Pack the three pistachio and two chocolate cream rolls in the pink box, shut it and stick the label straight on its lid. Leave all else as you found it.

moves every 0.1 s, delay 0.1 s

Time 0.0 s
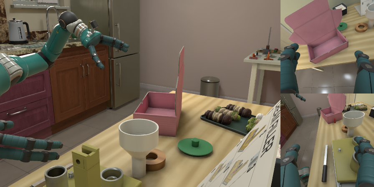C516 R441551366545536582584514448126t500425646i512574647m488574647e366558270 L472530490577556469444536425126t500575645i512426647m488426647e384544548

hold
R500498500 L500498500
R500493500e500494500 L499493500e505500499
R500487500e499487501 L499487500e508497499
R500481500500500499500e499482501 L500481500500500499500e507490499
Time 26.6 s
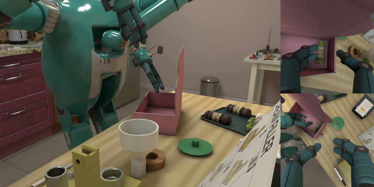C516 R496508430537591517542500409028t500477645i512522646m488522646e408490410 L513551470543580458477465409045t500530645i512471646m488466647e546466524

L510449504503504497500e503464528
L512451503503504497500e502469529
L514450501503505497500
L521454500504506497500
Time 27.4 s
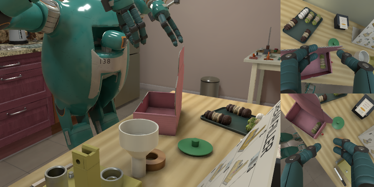C516 R495508430537591517542500409028t500477645i512522646m488522646e408490410 L530512472544580459460477411044t500531645i512470646m488470647e551444551

L548517493503505497500
L547522493503505497500
L545526494503505498500
L544527494503505498500
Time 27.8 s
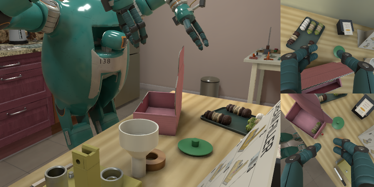C516 R495508430537591517542500409028t500477645i512522646m488522646e408489410 L552518469544580460451483414044t500531645i512470646m488470647e558451558

L544529494503505498500
L543530495503506498500e509519502
L542531495503506498500e507517500
L541531495503506498500
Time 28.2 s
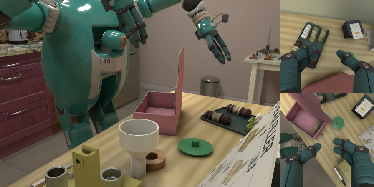C516 R495508430537591517542500409028t500477645i512522646m488522646e408490410 L571530466542581460444489418044t500531645i512470646m488470647e563460559

L540532495503506498500
L539534496503506499500
L538534496504507499500
L538535496504507498500
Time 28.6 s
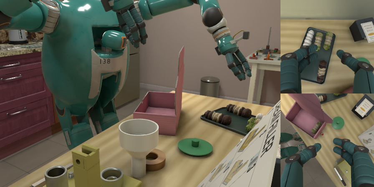C516 R495508430537591517542500409028t500477645i512522646m488522646e408490410 L589545464540583460436494423044t500531645i512470646m488470647e566469557

L535537496503506498500
L528537497502505498500
L521536498502503499500
L511532499501502499500
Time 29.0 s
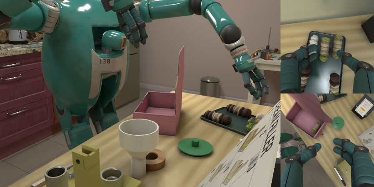C516 R495508430537591517542500409028t500477645i512522646m488522646e408490410 L604561462538584461429499429044t500531645i512470646m488470647e566482552

L503526499e498513492
L500515500
hold
hold
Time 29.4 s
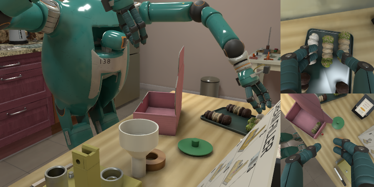C516 R495508430537591517542500409028t500477645i512522646m488522646e408490410 L607572462538584461428500430044t500531645i512470646m488470647e566488549

hold
L502511496
L505520493500501500500
L504521493500502500500
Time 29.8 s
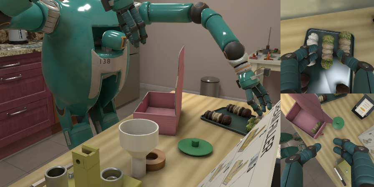C516 R495508430537591517542500409028t500477645i512522646m488522646e408489410 L607576461538584461428500431044t500531645i512470646m488470647e565490548

L503516496
L502514498
L500514499
L500513500
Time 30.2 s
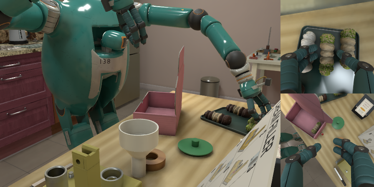C516 R495508430537591517542500409028t500477645i512522646m488522646e408490410 L608583459537584460427500432044t500531645i512470646m488470647e564497544

L500513500
L501507500
hold
L501501501
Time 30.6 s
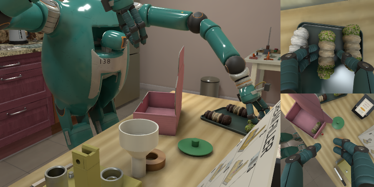C516 R495508430537591517542500409028t500477645i512522646m488522646e408490410 L608587459537584460427500432043t500531645i512470646m488471646e563500543

Lt500496500i500504500m500505500
hold
L500500500t500496500i500504500
Lt500496500i500504500m500505500
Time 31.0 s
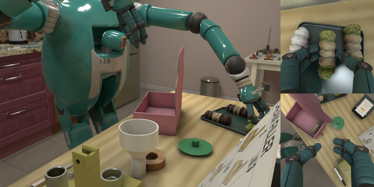C516 R495508430537591517542500409028t500477645i512522646m488522646e408490410 L608587459537584460427500431038t500528645i512473646m488474647e563501543

Lt500501500i500504500m500499500
Li500504500m500499500
Lt500498499i500501500m500502499
Lt500494499m500504499
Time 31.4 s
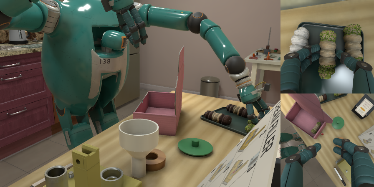C516 R495508430537591517542500409028t500477645i512522646m488522646e408490410 L608587459537584460427500432037t500529645i512476646m488474647e563500543

Lt500493499
Lt500495499i500501499
Lt500497500
Lt500498500
hold
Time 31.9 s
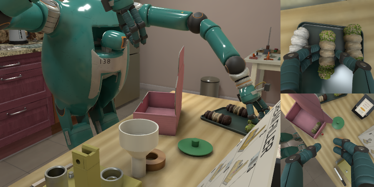C516 R495508430537591517542500409028t500477645i512522646m488522646e408490410 L608587459537584460427500432034t500526645i512475646m488475646e563500543

L500493500i500502500
L500480500t500497499
L500469500
L498466500
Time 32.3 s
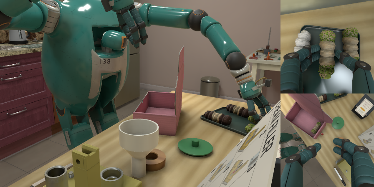C516 R496508430537591517542500409028t500477645i512522646m488522646e408490410 L608581459538584460427500432033t500526645i512475646m488476646e564498544

L495466500500500501500
L491467500i500502500m500504500
L487468501500499501500t500497499
L483468502499498501500t500496499i500503499
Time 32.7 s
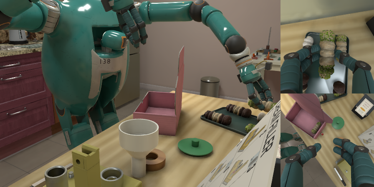C516 R495508430537591517542500409028t500477645i512522646m488522646e408490410 L605565459537584460427499431033t500526645i512476646m488476647e566485549

L478466502499498502500m500504499e500472509
L472462502499498502500
L468460502499498502500i500502500
L466460502499498503500
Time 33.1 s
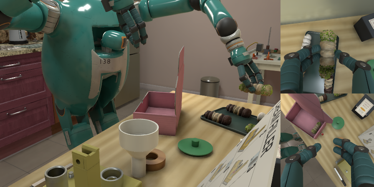C516 R496508430537591517542500409028t500477645i512522646m488522646e408490410 L595550460536584460430497429032t500525645i512476646m488477647e566475553

L465461502500497503500
L463462503499497502500
L462465503499497502500
L460467504499497503500e491475503
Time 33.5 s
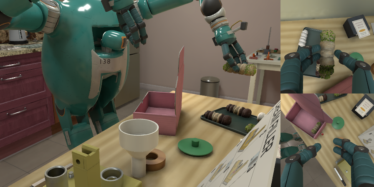C516 R495508430537591517542500409028t500477645i512522646m488522646e408490410 L579533462536585460433493426031t500525645i512476646m488477647e564464557

L458468505499496503500
L457470506498495503500
L455473507498495503500
L454476508498495502500
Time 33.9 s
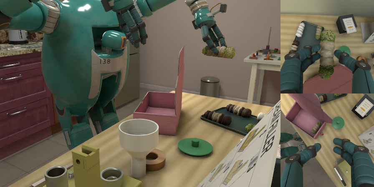C516 R495508430537591517542500409028t500477645i512522646m488522646e408490410 L560520464535585460438489422031t500525645i512476646m488477647e560454558

L453479508498495502500
L452482509498495503500e485480493
L451486510498494503500e483479491
L449491511498493502500e482481487
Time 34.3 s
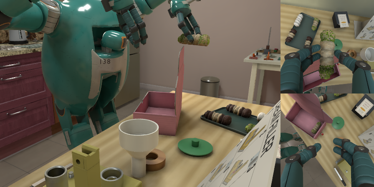C516 R496508430537591517542500409028t500477645i512522646m488522646e408490410 L539511468535585460445484418031t500525645i512476646m488477646e554445557

L451500512497492503500e482486483
L453512513496491503500
L462527513496490503500
L473538511496490502500
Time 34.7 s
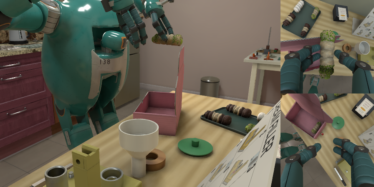C516 R495508430537591517542500409028t500477645i512522646m488522646e408490410 L518513474538584461457478413031t500525645i512476646m488477646e547439549

L484548510497491502500
L492551508497492502500t500498500e496521470
L497552507497492501500e497526470
L499552507497493501500e497532470
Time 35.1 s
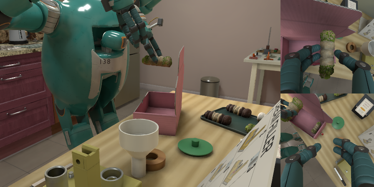C516 R495508430537591517542500409028t500477645i512522646m488522646e408490410 L512534478541583462469473409031t500525645i512476646m488477646e543445536

L500554506497494501500t500497499
L503551504497495501500
L505544502
L506536501500498500500t500496499e501527489
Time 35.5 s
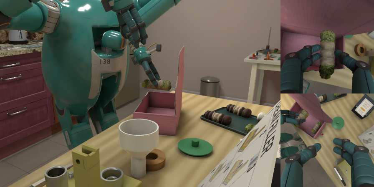C516 R495508430537591517542500409028t500477645i512522646m488522646e408490410 L513557481543582462478469408031t500525645i512477646m488477646e544461524

L504522500i500503499m500504499
L502509499
Li500502499m500503499
Lt500497500
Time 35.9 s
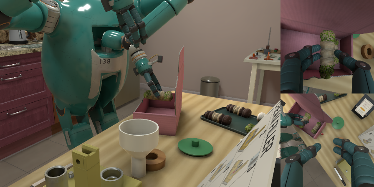C516 R495508430537591517542500409028t500477645i512522646m488522646e408490410 L514565481544582463479469407031t500525645i512477646m488477646e544470521

Li500501500
L501507500
L504522499t500497499
L506531499
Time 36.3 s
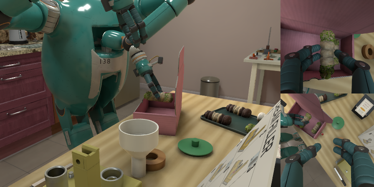C516 R495508430537591517542500409028t500477645i512522646m488522646e408489410 L515567481544582463479469407031t500525646i512476646m488477646e544471520

L505530500e500522494
L504524500
L502519500
L500516500
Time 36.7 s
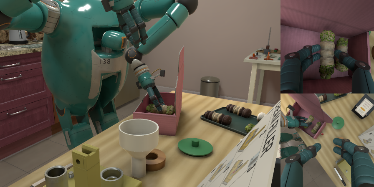C516 R495508430537591517542500409028t500477645i512522646m488522646e408490410 L517580480544582463479469407031t500525646i512476646m488477646e545480518

L500515500
L501512500t500499500i500501500m500501500
Lt500499500i500501500m500501500
Lt500502500i500498500m500498500
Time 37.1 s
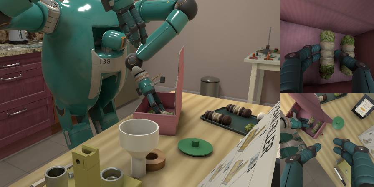C516 R495508430537591517542500409028t500477645i512522646m488522646e408490410 L517585480544582463479469407031t500525646i512476646m488477646e544486517

Lt500503500i500497500m500496500
Lt500504500i500495500m500495500
hold
Lm500495501
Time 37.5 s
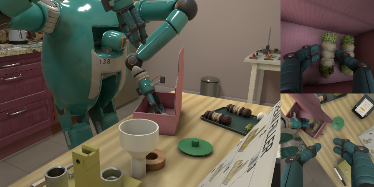C516 R495508430537591517542500409028t500477645i512522646m488522646e408490410 L517585480544582463479469407037t500529646i512473647m488476646e544487517

Li500499500m500495501
L501497500m500494501
L504491499
L505488496
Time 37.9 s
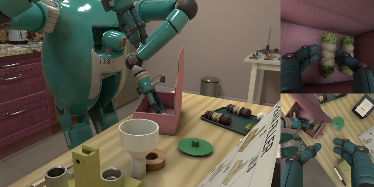C516 R495508430537591517542500409028t500477645i512522646m488522646e408490410 L517584480544582463479469407041t500530646i512472647m488471646e545486518

L503490491m500501500
L501494488m500501500e495493497
L499497486
L498499485
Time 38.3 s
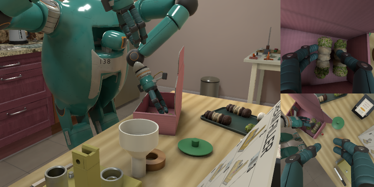C516 R495508430537591517542500409028t500477645i512522646m488522646e408490410 L518581476544582463479469407042t500530646i512472647m488470647e545482518

L498501486
L499500489
L499500495m500501500
hold
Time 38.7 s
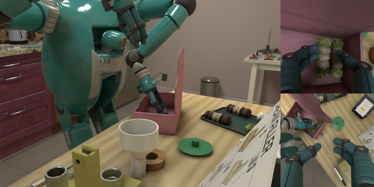C516 R495508430537591517542500409028t500477645i512522646m488522646e408490410 L518581471544582463479469407042t500530646i512472647m488470647e543482516

hold
hold
L499485503m500501500
L498468506e502472507
L497455507e501461511
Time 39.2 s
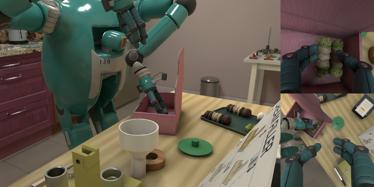C516 R496508430537591517542500409028t500477645i512522646m488522646e408490410 L517578471544582463479469407041t500530646i512472647m488471647e543480517

L497450508500501500500e502459515
L499448508501502500500e502457520
L502448508503502499500t500501500i500498500m500499500
L504446507503503499500
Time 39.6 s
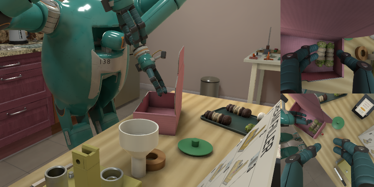C516 R495509430537591517542500409028t500477645i512522646m488522646e408490410 L517557475543582462477469408041t500530646i512472647m488471647e544462523

L505448507504504500500i500499500
L507448507505505500500e502465536
L509448507505505500500e501468538
L514450507505506499500e503474540
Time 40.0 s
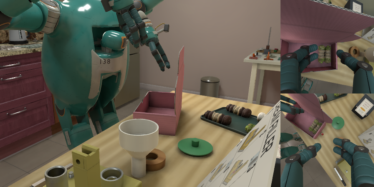C516 R495508430537591517542500409028t500477645i512522646m488522646e408490410 L519533478542584464471475408043t500531646i512470647m488471647e545445538

L521453506506507499500
L532462506507507500500
L542474506506507500500
L549493505506508500500
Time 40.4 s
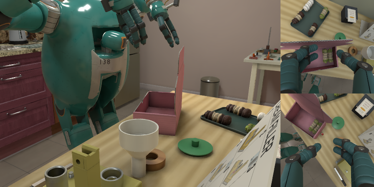C516 R495508430537591517542500409028t500477645i512522646m488522646e408490410 L528513481539586468462483409043t500531646i512470647m488470647e549438556

L550509504506508500500
L547523502506507501500e516519515
L542532501505508501500e514520509
L535539500505509501500e513522502
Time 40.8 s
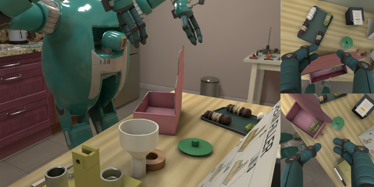C516 R495508430537591517542500409028t500477645i512522646m488522646e408490410 L549516483534590472452490413043t500531646i512470647m488470647e557445567

L529546499505508501500e513524496
L524547498504508501500
L521550499505508501500
L519548498504508501500
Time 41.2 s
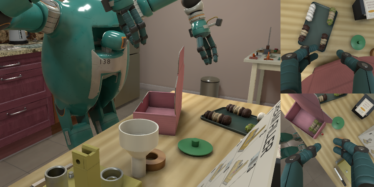C516 R495509430537591517542500409028t500477645i512522646m488522646e408490410 L563535482528593474441495419043t500531646i512470647m488470647e562456566

L517550498504507501500
L515551499504506501500e506526486
L512549499503505501500e504524486
L506540499
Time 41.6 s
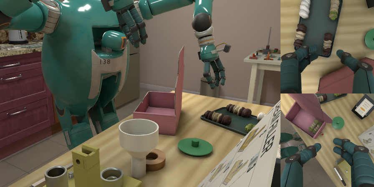C516 R495508430537591517542500409028t500477645i512522646m488522646e408490410 L570557482523595478433499426043t500531646i512470647m488470647e566468561

L502530500
L500516500
L500505500
hold
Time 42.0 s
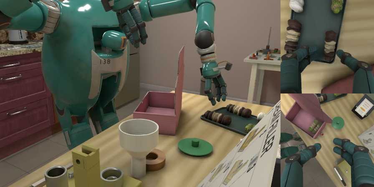C516 R495508430537591517542500409028t500477645i512522646m488522646e408490410 L572571482522595479431500427043t500531646i512470647m488470647e567475557

hold
L500512495500501500500
L501523490500502500500
L500526491500502500500
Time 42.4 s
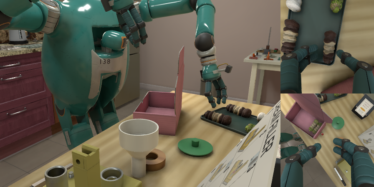C516 R495508430537591517542500409028t500477645i512522646m488522646e408490410 L572576479522595478430500428043t500531646i512470647m488470647e567479554

L501522494
L502518499
L504512504
L506507506
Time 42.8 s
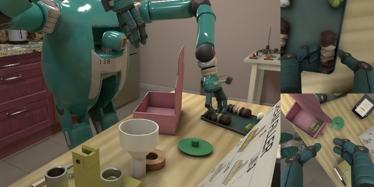C516 R495508430537591517542500409028t500477645i512522646m488522646e408490410 L572584478522595478430500429043t500531646i512470647m488470647e567484552

L508504507
L505506506
L502509503e499502498
L501506501
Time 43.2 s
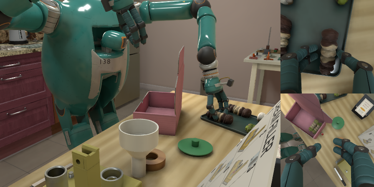C516 R495508430537591517542500409028t500477645i512522646m488522646e408490410 L575587481522595478430499429043t500531646i512470647m488470647e567485554

hold
hold
Lt500495499i500504500m500504500
Lt500494499i500505500
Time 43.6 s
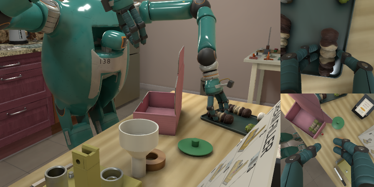C516 R495508430537591517542500409028t500477645i512522646m488522646e408490410 L575587481522595478430500429043t500531646i512470647m488471646e567485553

Lt500494500i500505500m500504500
Lt500501500i500501500m500504500
Lt500499500i500501500m500501500
Lt500496499i500504499m500503500
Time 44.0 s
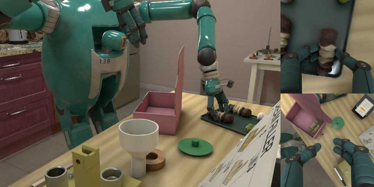C516 R495508430537591517542500409028t500477645i512522646m488522646e408490410 L575587481522595478430500429038t500528646i512473647m488473646e567485553

Lm500502500
Lt500495499m500503500
Li500504499
Lm500504499
Lt500496499
L499499499
L500487499
L500473500m500502500
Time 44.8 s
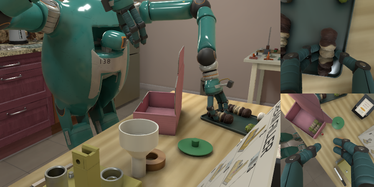C516 R495508430537591517542500409028t500477645i512522646m488522646e408490410 L575587481522595478430500429034t500526645i512474646m488474646e567485553

L500466500t500497499
L499466500501500500500
L498465500t500497499
L496465501501499500500t500496499
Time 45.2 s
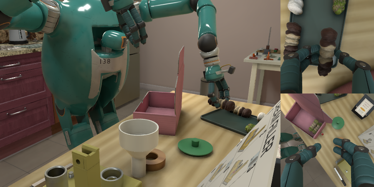C516 R495508430537591517542500409028t500477645i512522646m488522646e408489410 L575572481522595478430500429034t500525645i512475646m488474646e567477557

L494463502501498499500m500503499
L493462503502497499500e495475505
L490456503502496499500e493472505
L488451504503496499500e492473506
